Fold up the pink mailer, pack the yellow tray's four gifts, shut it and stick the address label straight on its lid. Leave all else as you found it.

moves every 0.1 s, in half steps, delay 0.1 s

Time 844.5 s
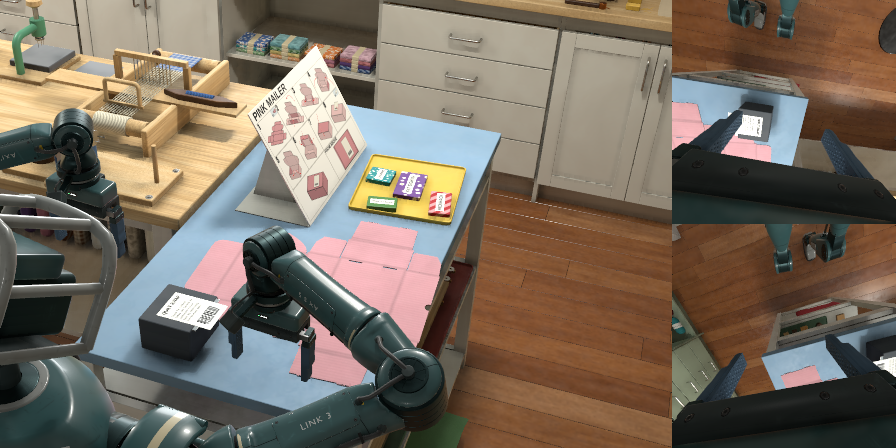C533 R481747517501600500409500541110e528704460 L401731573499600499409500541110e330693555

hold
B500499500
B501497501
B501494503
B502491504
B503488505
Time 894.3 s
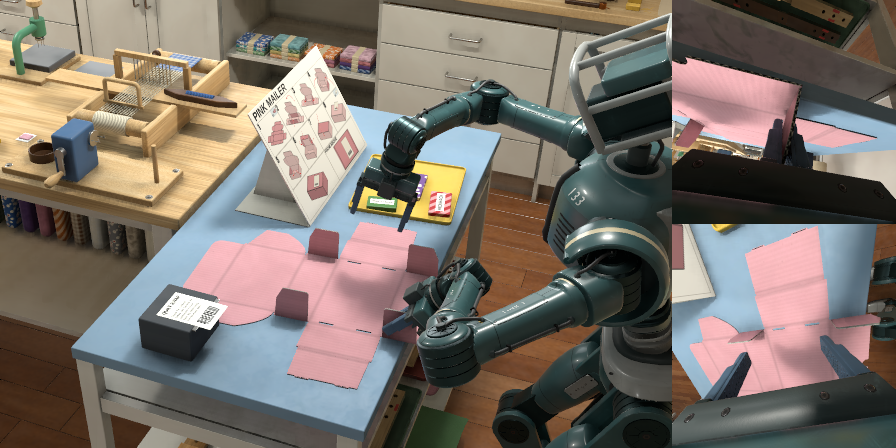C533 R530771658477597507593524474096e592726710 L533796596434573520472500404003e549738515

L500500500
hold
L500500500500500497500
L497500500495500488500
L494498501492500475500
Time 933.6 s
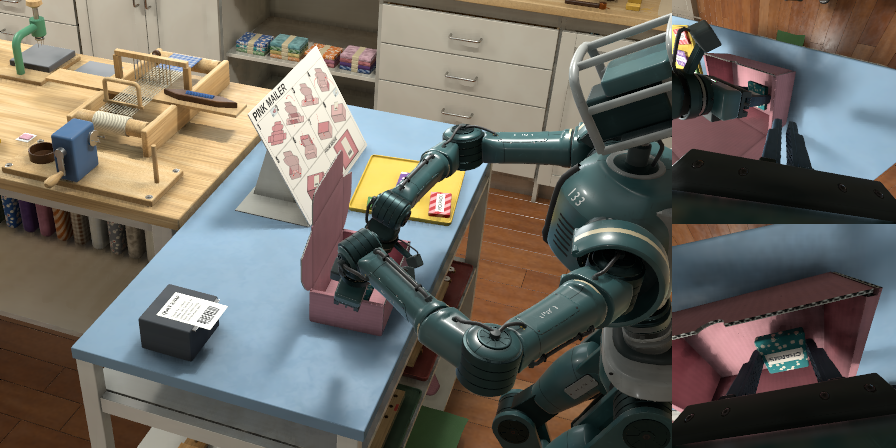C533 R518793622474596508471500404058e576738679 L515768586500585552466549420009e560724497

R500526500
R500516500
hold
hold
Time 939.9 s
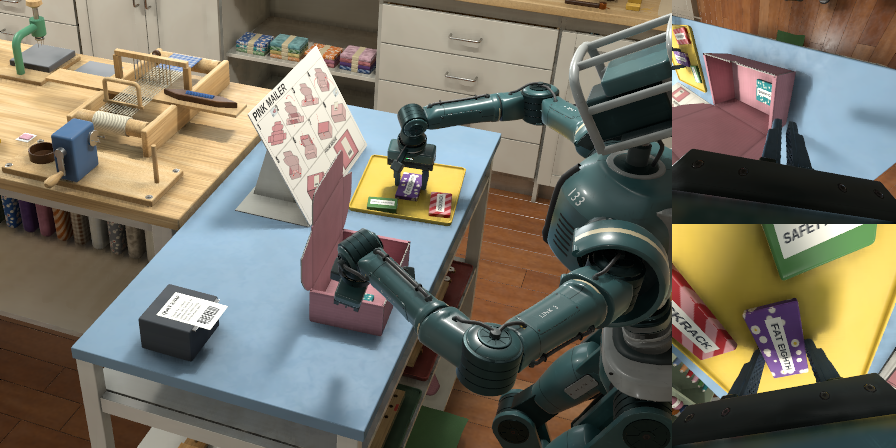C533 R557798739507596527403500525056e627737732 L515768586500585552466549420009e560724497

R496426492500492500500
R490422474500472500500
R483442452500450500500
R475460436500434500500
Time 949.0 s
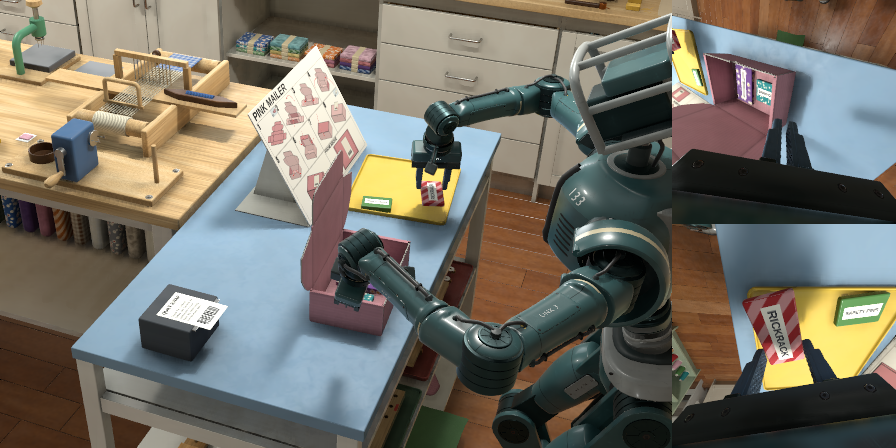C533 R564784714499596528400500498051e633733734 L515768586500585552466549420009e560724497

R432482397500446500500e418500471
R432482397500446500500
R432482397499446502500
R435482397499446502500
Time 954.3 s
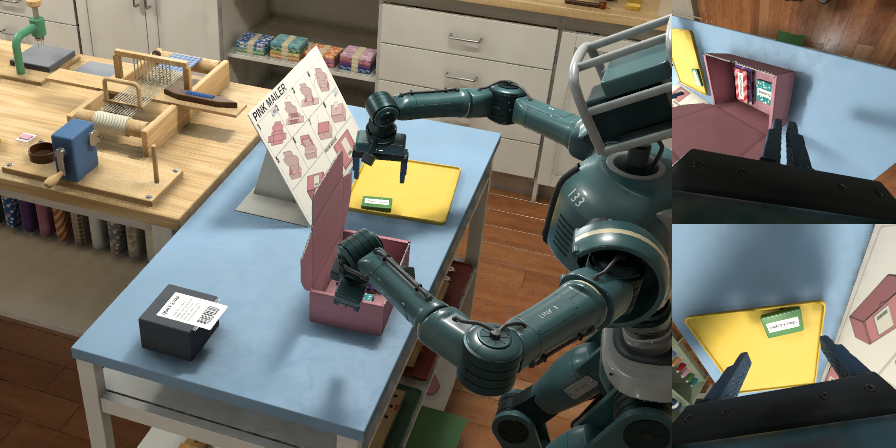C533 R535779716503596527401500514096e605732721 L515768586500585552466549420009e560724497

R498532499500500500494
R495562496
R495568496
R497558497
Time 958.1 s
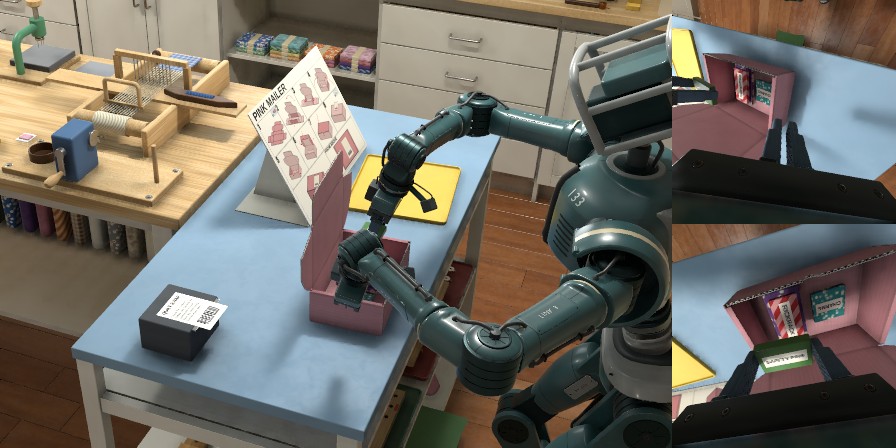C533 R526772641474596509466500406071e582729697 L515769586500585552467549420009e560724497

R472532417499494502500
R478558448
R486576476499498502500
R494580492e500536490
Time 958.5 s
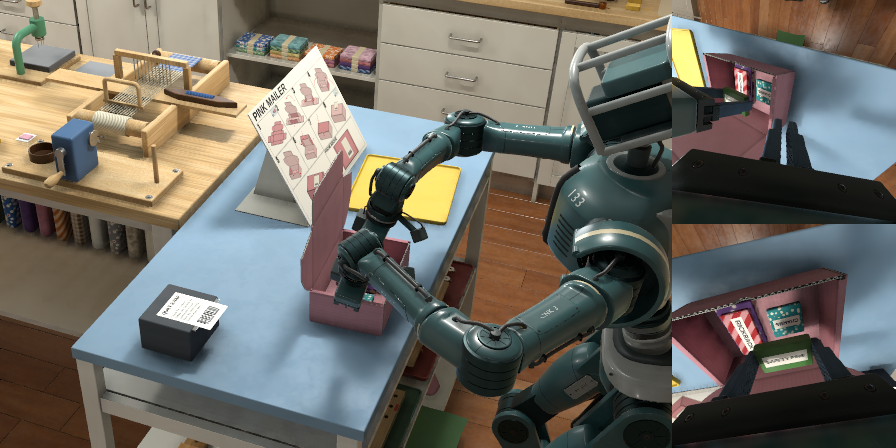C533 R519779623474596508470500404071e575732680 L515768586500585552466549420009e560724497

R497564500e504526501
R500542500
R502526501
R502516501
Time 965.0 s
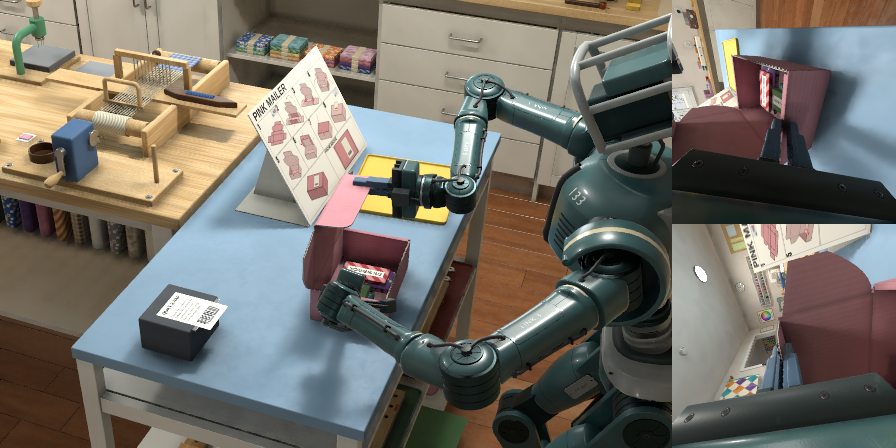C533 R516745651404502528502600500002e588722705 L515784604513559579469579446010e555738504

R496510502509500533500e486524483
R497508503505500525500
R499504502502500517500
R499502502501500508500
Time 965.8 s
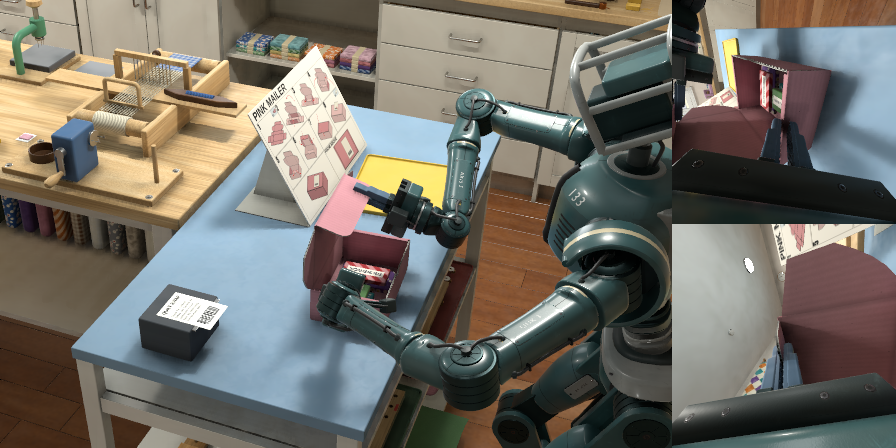C533 R516747651408472527474596508002e585728701 L515784604513559579469579446010e555739504

R499486502482502444500e520452526
R499486502483500445510e519458521
R499486502484500448500e517462517
R499486502485500452526e514462509
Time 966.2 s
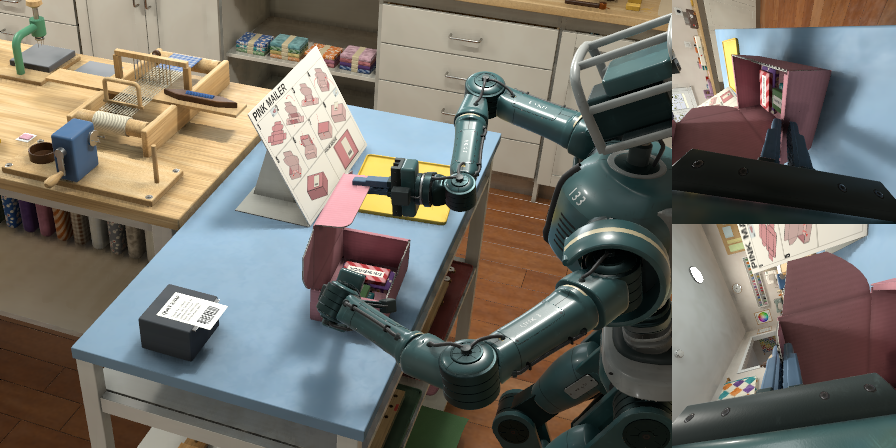C533 R516744652405515529515599496004e589719706 L515784604513559579469578446010e555738504

R497488500486500455500
R500488503486498457500 L501514496
R513490529484490463500 L499500486496500502500
R524494556477484471500 L495484475496504505500
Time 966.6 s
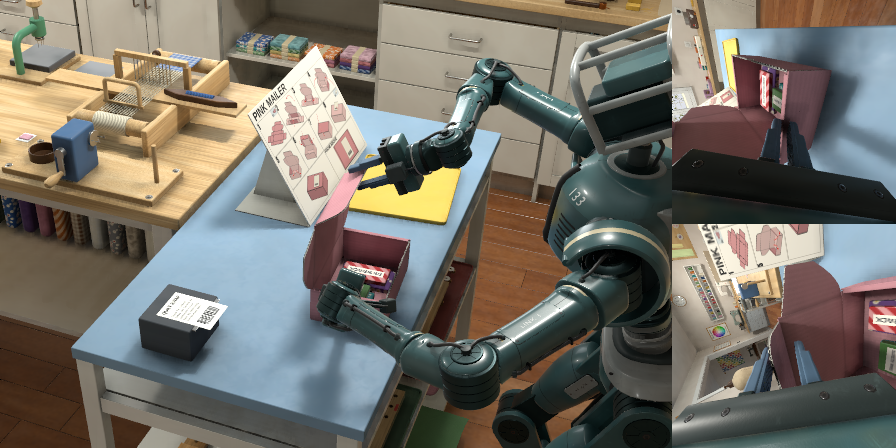C533 R516741652417550525548587486030e591712707 L514784604513559579469578446010e555738504

R529496565475484474500 L489466470497512516500
R524498559472486474500 L483456470500522528505
R515504548468492473500 L481458469499530538500
R507508539463496472500 L481458469499536543500
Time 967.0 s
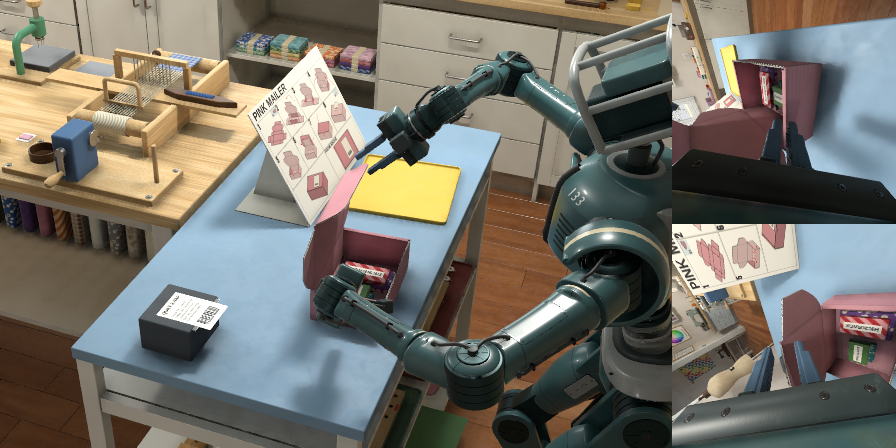C533 R522740665428569505567571477030e606714721 L512778598513562578455574449011e557736501

R502510533462498471500 L479456469500538544500
R500510528462502471500 L480458471500538544506
R500510526462502471500e506510505 L480458474500538544500
R500510526462502471500 L477458478500538544500
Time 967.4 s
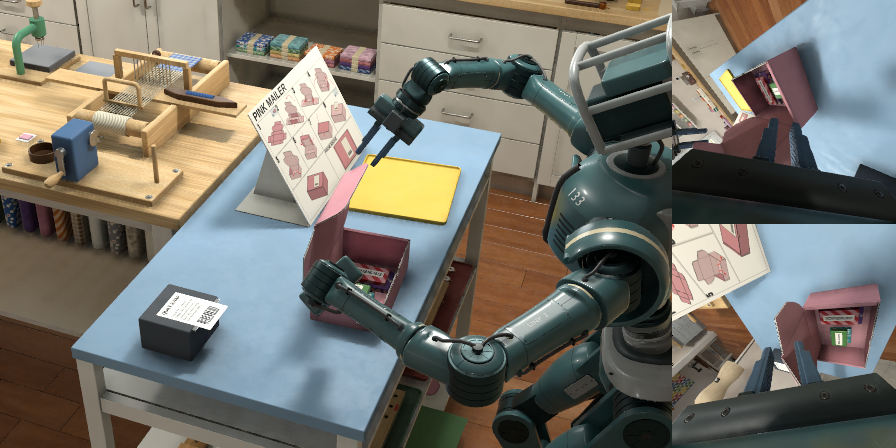C533 R523742672444581482580547461030e611718725 L508768592514566574422553467020e557733501

R498508527462502471500 L472458487497540542500
R495508525463500472500 L468458495495542540507
R491510521471492476500 L465458505494542539500
R486512514478484482500 L461460512492542538504e467468553
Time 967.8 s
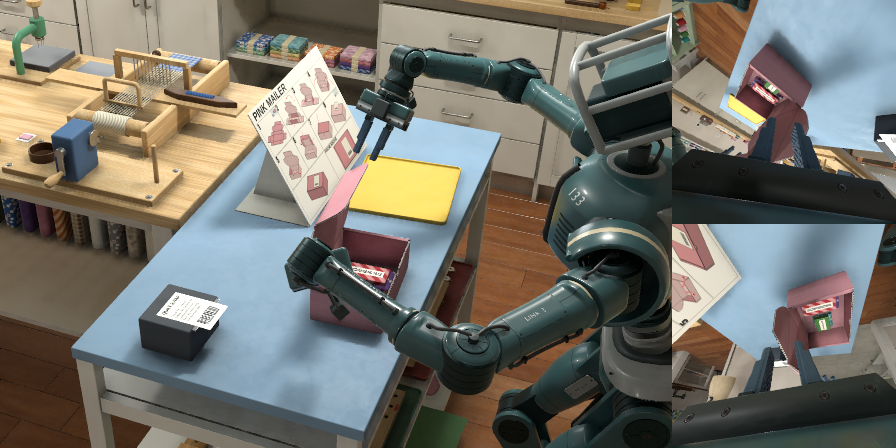C533 R522743678462583459586516451030e611721725 L502759588514571569403525494027e553730505

R481512508488476493500 L463464514492538532500
R479512503496474499500 L469468513493532528500
R483512502497478500500 L477478509493524521500
R489506501499486502500 L485486506497516513500
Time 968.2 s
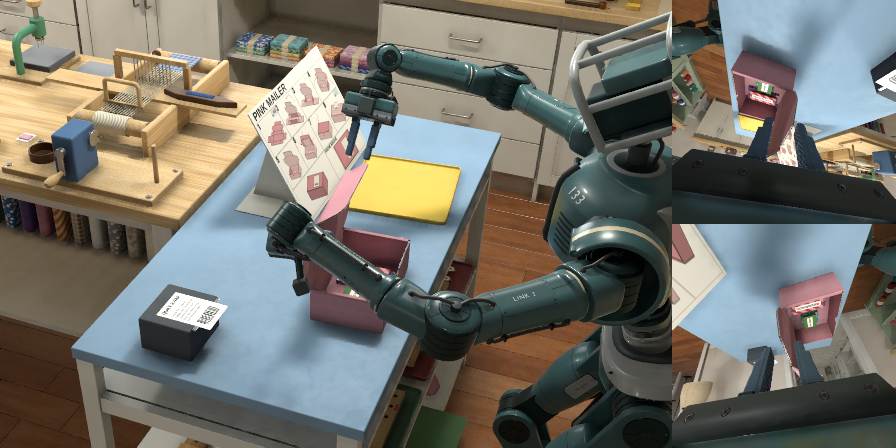C533 R518746681476580445594504465030e603723720 L494750591515578561402501522031e547724517

R496502502500494500500 L492494504498508506500
R500500500
hold
R500500500502500501500
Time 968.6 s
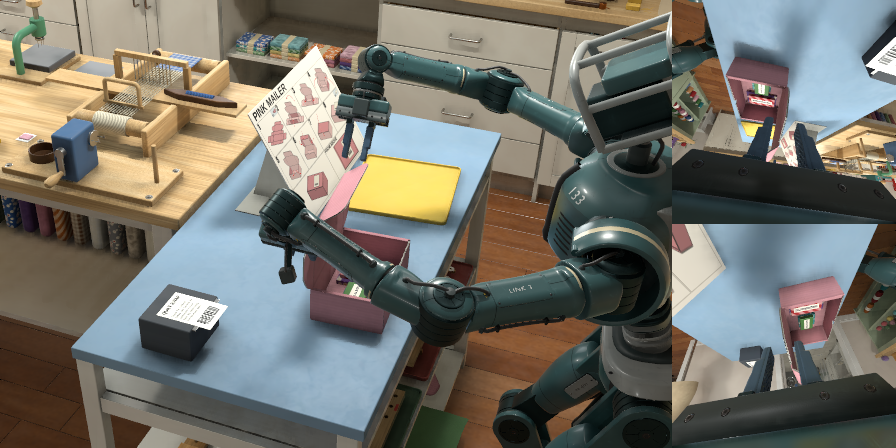C533 R517747681480579443596503471030e600723718 L492748592515580558405496530031e546722521

R498504499 L502504501
R498520493 L504516517
R497536485500500500491 L507532532502500501491
R495542481 L508538538
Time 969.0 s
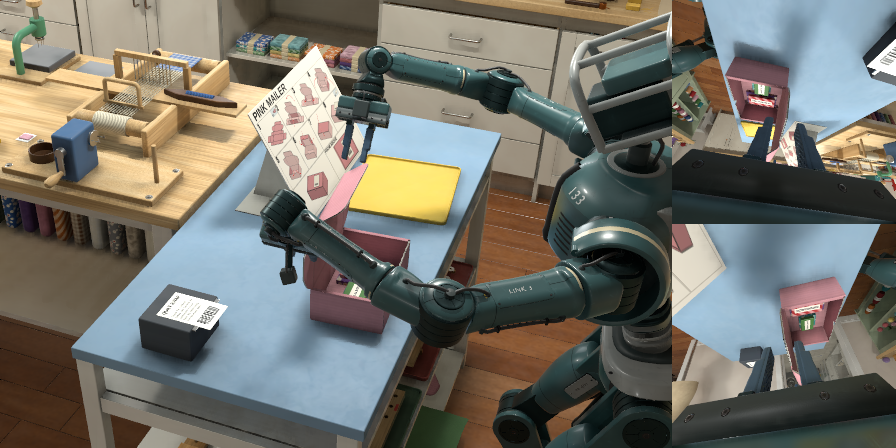C533 R517749680479580443596504471030e600724718 L492750593515580558405496530031e545723521

R494538479500500500487 L509538533500500500484
R493534476 L507536529
R492530478500500500486 L507534526500500500486
R496520486 L504522517
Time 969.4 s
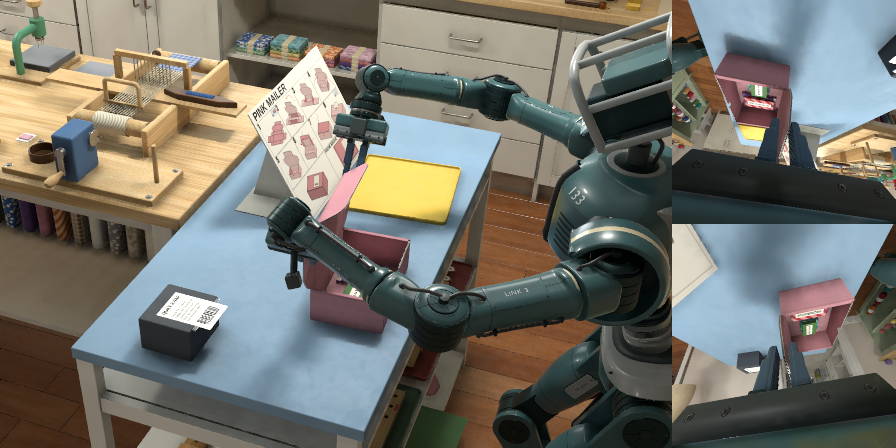C533 R516757676480580443596504471014e599728717 L494758601515580558405496530015e545727523

hold
hold
R501502498500504500500e503494505 L500504503500496500500
R505502497501520498500e522492518 L507504501500480500500e509494471
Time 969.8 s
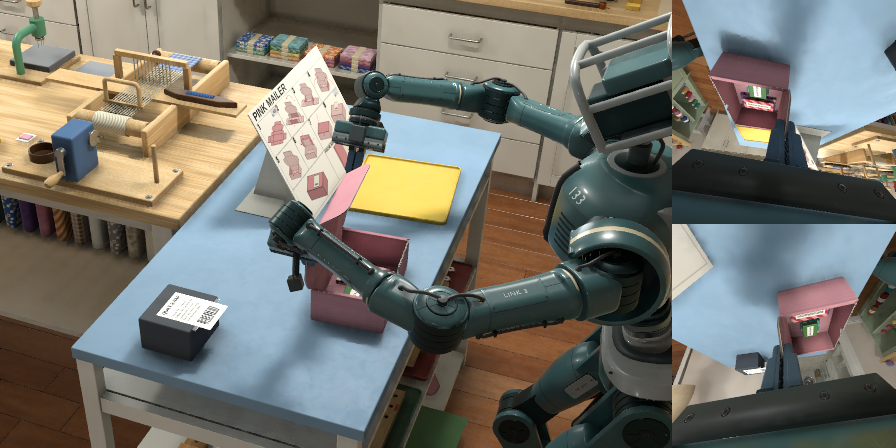C533 R515759674479580443596505472002e599729717 L495760602514580559405496529003e545728524

R511502493503540497500 L514504501497462500500
R516504490504554495500 L519506502497448500500
R517504486504560495500 L523506503494440501500
R516504484505564494500 L523506506493436496500
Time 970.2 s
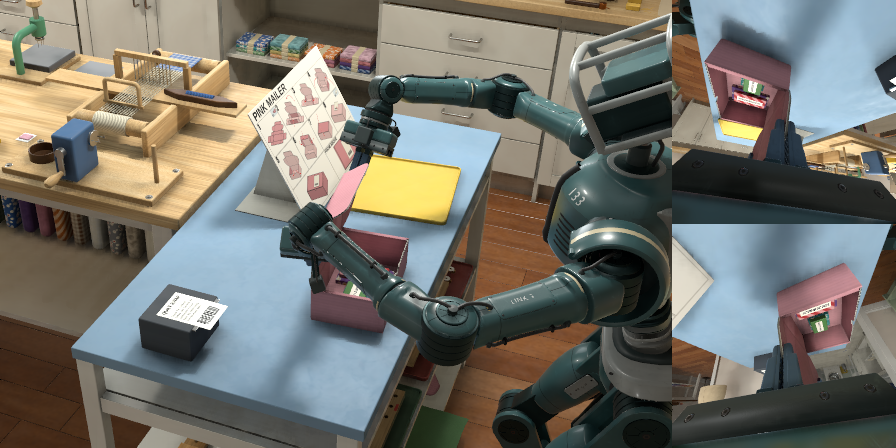C533 R517759673465580451585505447002e606728723 L497761602499580560400496504003e548727515

R514504483504564493500 L524506509493436496500
R511504480502564491500e497468497 L524506512494436495500e504472495
R509504479503566490500 L523506513494438495500e494470513
R508504478503564490500 L521508515494438492500e486472530
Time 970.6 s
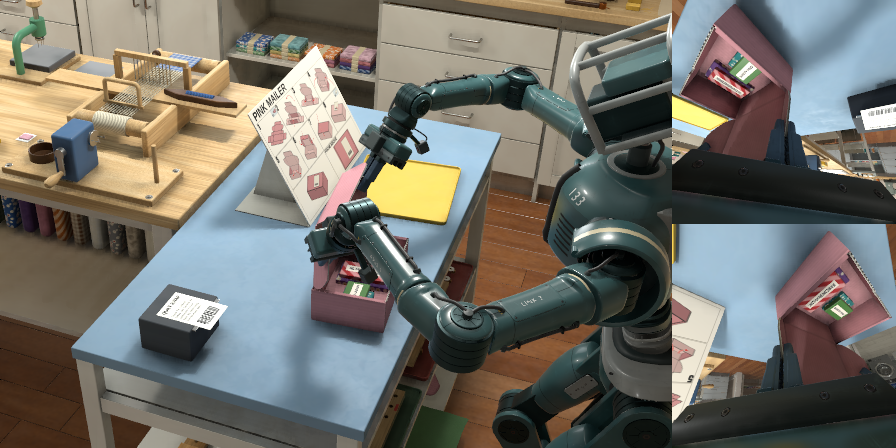C533 R521759669449581472551503414002e611724725 L501761603472581551410498455003e551723509

R507506479502564491500 L520508517494438492500
R504506480500564490500 L519510518493438489500
R501506480499566489500 L516510521495436488500
R498508480497566487500 L513512521497436487500
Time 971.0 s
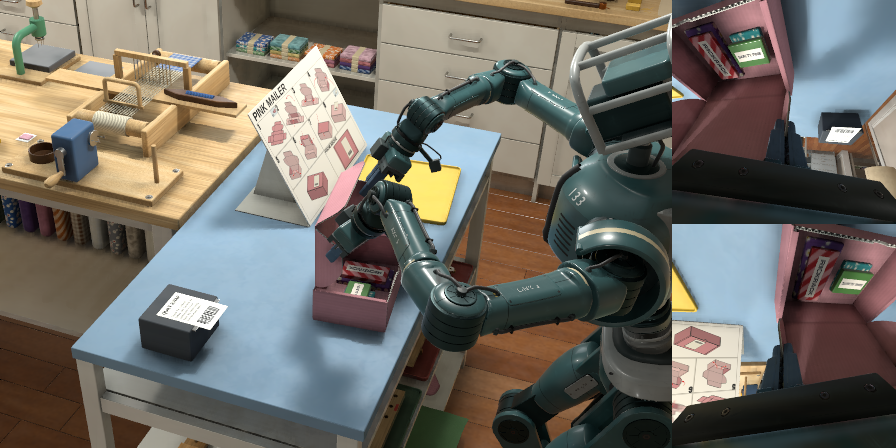C533 R522759664445583498504501400002e603718720 L505760606455583532442499419003e548718516

R500510482496562492500 L513514519499442489500e480484569
R510518488501540506500 L519522508503464503500
R522524495505516519500 L525528498507486516500
R527530499505504525500 L528534492509498523500
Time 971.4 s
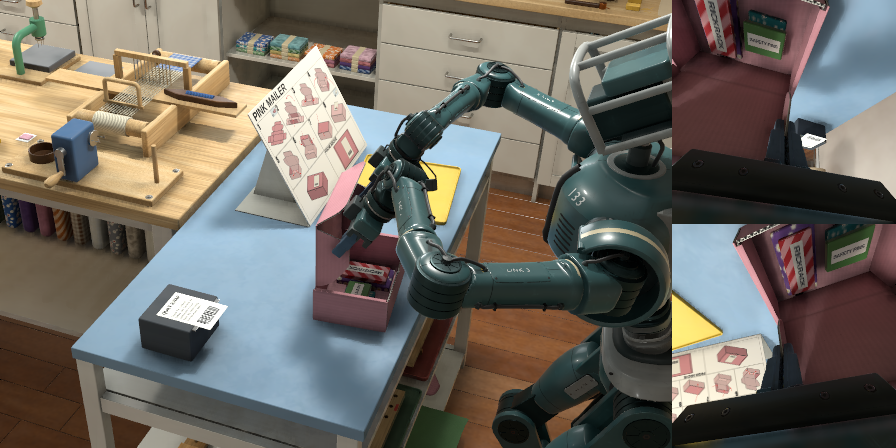C533 R522759660447583520464500407002e593716711 L508760610445582512478500402003e544715528

R526532500507502526500 L525538492509500523500
R523534501508502525500e503520505 L522540492509500523500
R521536499508504525500e497522500 L519542492509498523500
R516534500505504522500e497522500 L515540494510500519500
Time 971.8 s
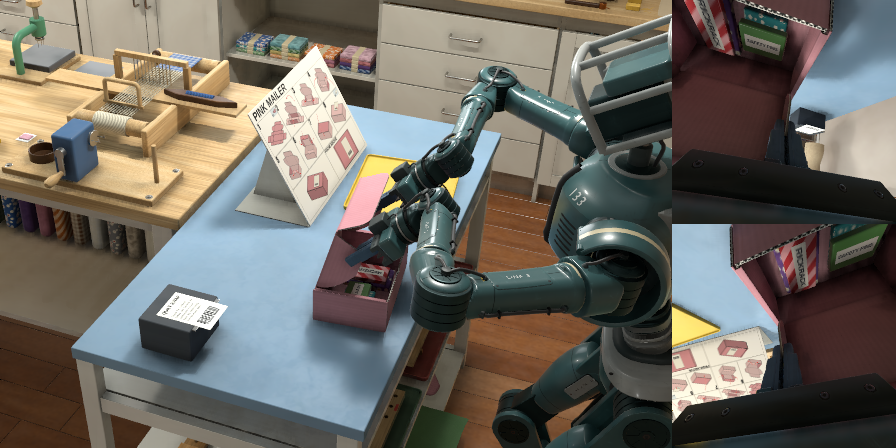C533 R528764658429566524465497406002e595720713 L514764608426565517478501402003e545719525

R512530502504502517500 L511538493509500515500
R507526504502502510500 L507532495506500508500
R505520504502504504500 L503528497506500502500
Le501506496
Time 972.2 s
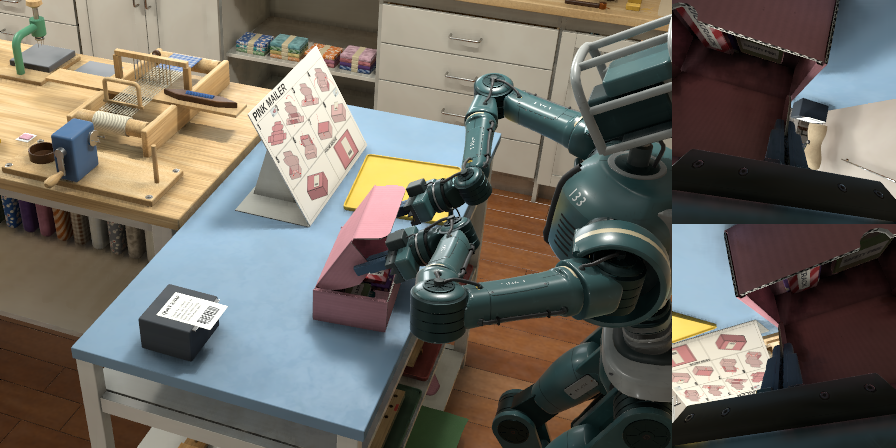C533 R531768657418550527466495406002e595725713 L517768607416550521478503403003e544725525

hold
hold
hold
R499510504498504493518
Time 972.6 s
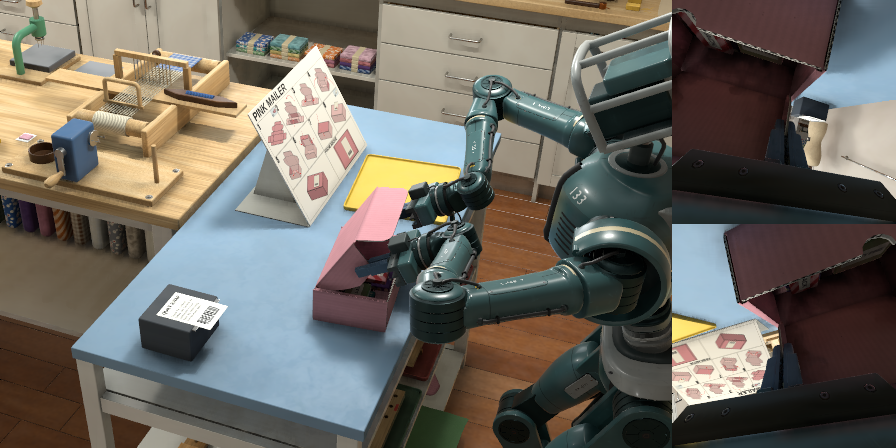C533 R532768657417548528466495406002e594725713 L518769607415548521478503403003e544725525

hold
hold
hold
R499498502500500497500
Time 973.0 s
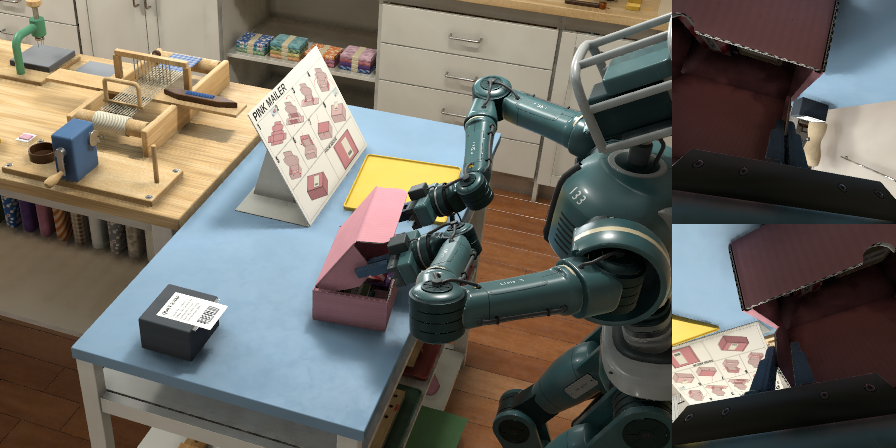C533 R532769657418550528464495407020e594725713 L518769607415548521478504403003e544725525

R521486499499496494500 L497516500
R547472497498490490500
R559464494496488489500
R557464500497486487512
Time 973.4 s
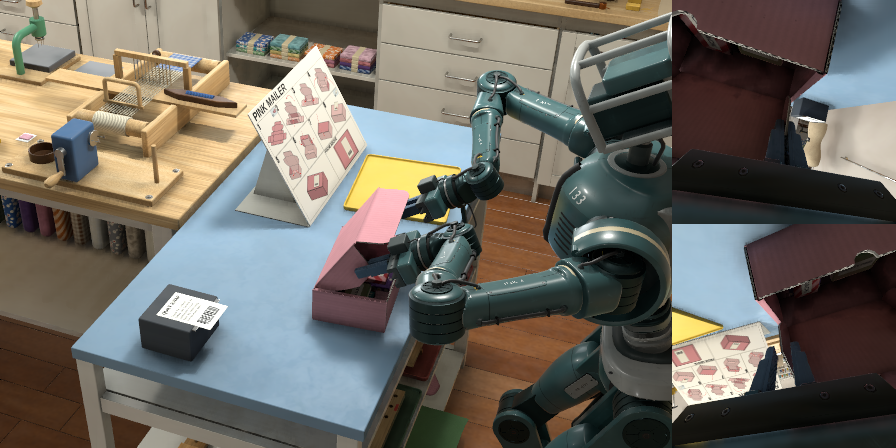C533 R539765657419554524469495405020e597723715 L518770607415548521478504403003e544726525

R540468533510470475500
R523470566522454461515
R514468571524444455500
R505462553526440456505
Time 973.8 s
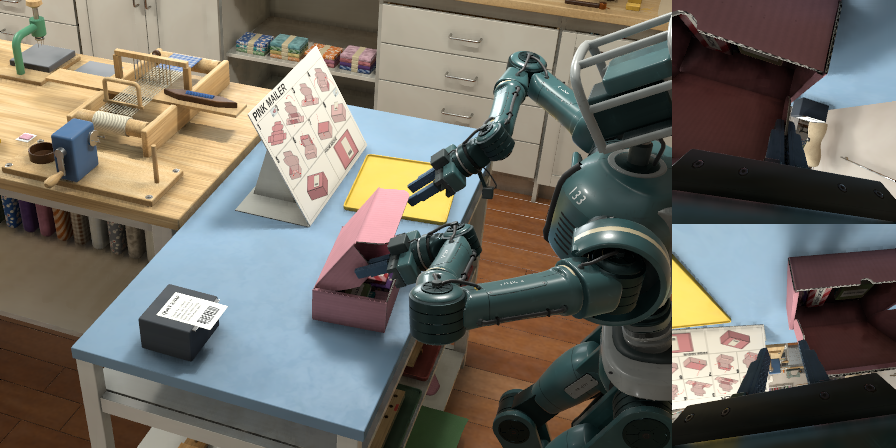C533 R547758666429570510494509401040e614716726 L518770607415548521478504403003e544726525

R492456525526438459500
R482452503526438462507e486456483
R475450490526436462500
R472450480525436463500
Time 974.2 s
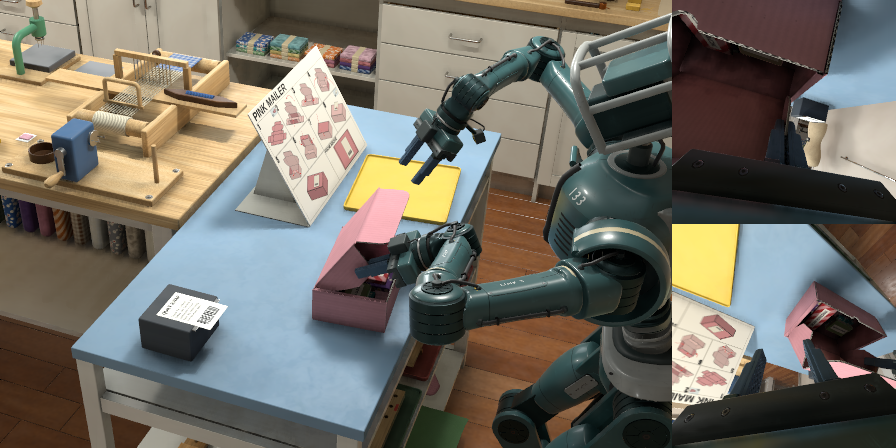C533 R545748670451587497543522413052e622708728 L518770607415548521478504403003e544726525

R470458467522440467500
R467468455521446471500
R464480440519450474500
R462490427516456477500
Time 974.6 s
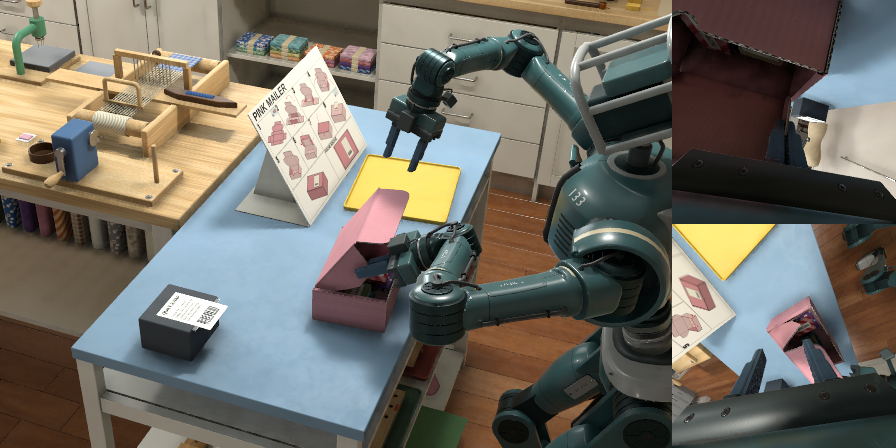C533 R539739662475597497580518444052e607700717 L518770607415548521478504403003e544726525

R460500416514464480500e424478407
R461506411511472486500
R461512411508480491500
R463518415505488494500
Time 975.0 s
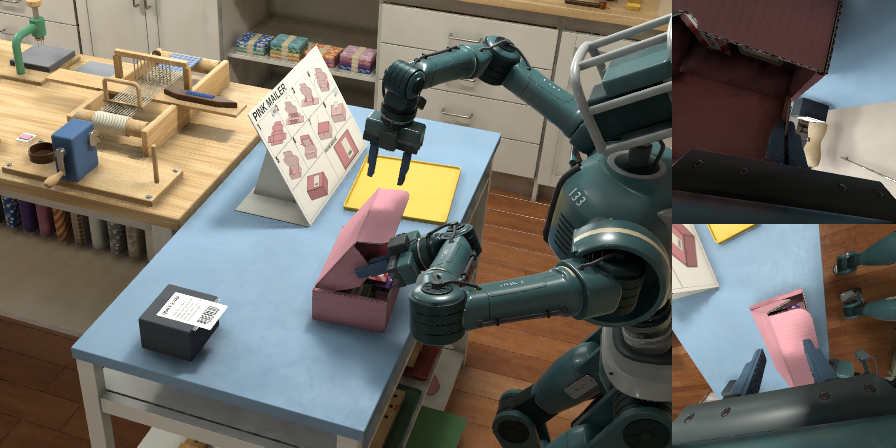C533 R531738644490599502594510468052e590696698 L518770607415548521478504403003e544726525

R467518426503494497500
R471516437
R479514457
R487510471e493498474
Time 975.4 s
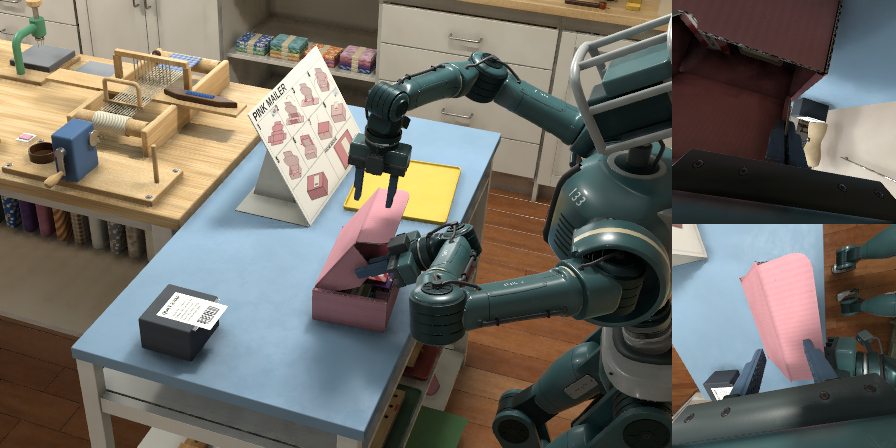C533 R524742628492600503596508472052e581698681 L518770607415548521478504403003e544726525

R493506486
hold
hold
hold
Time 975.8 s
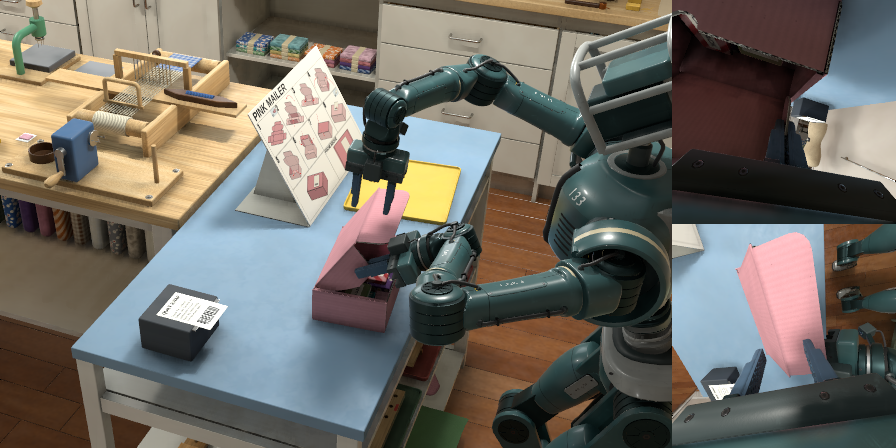C533 R523743626492600503595509472052e580698677 L518770607415548521478504403003e544726525

hold
hold
R496502502
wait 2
R497502500
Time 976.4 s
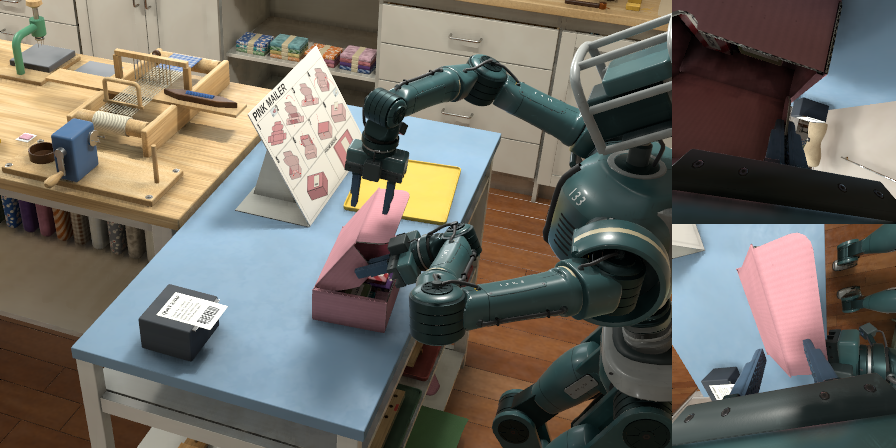C533 R523743626492600503595509472052e580698677 L518770607415548521478504403003e544726525

hold
R497504500
R503520500500498500500
R509536502500496500500
R507538504
R503532503500498500500 L497514500501500493518
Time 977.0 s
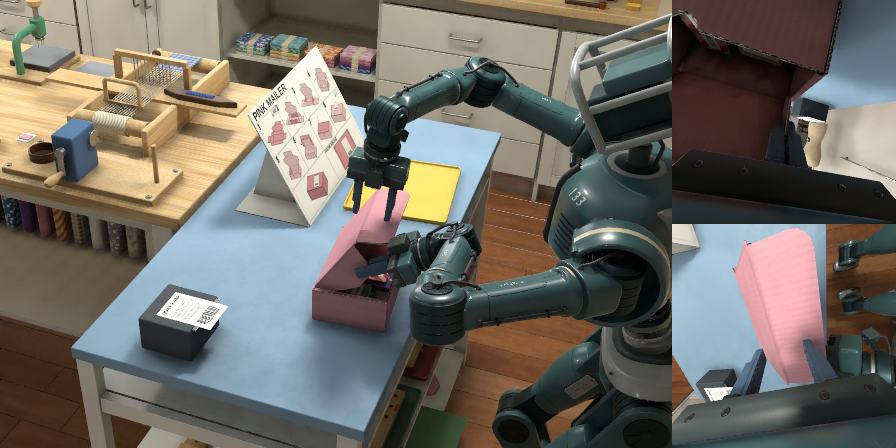C533 R524748626491600503596509473052e580700679 L518770607415548521478504403003e544726525

R500520500
hold
hold
R503502500 L503496497500500497500
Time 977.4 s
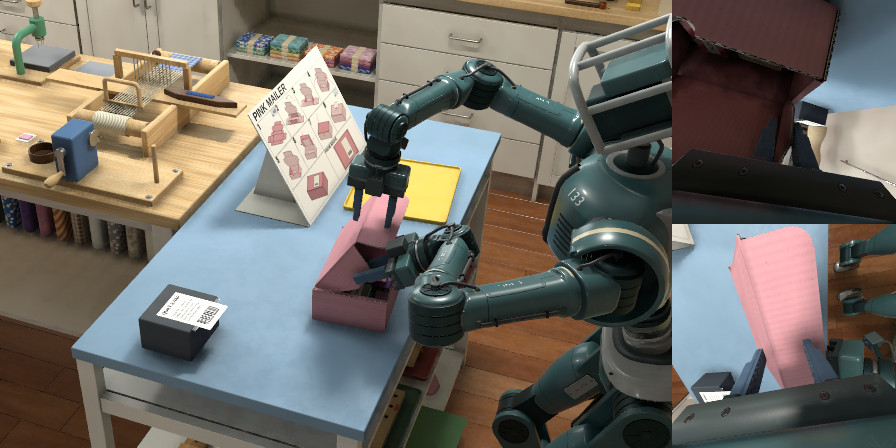C533 R524751626491600503596509474052e579702680 L517772607416550522478505403021e544726525

R503508500 L520484488499504494500
R504514498 L539468478499506492500e511472470
R507520498 L550462474498508490500
R507518498 L545468470496508486497
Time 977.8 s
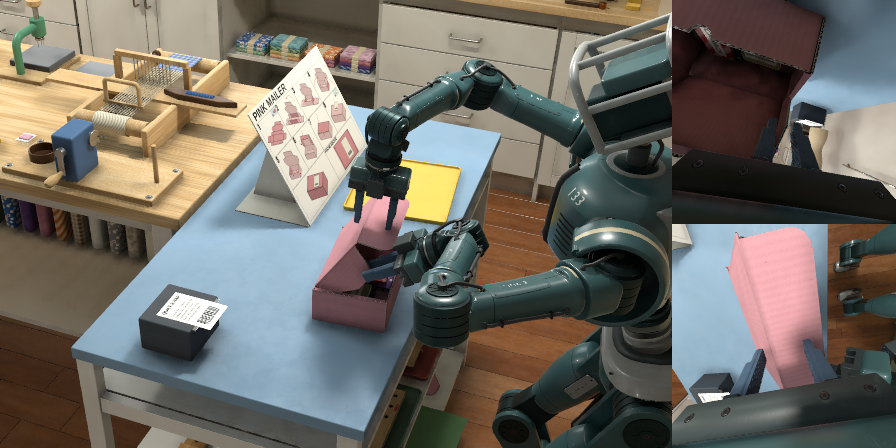C533 R525752626491600503596509474052e579702681 L523767604419554524475505403021e546723521

L515492447491506470500
L483514426487504453500
R500504500500500500500 L469526433487508440500
L467528458494512435492
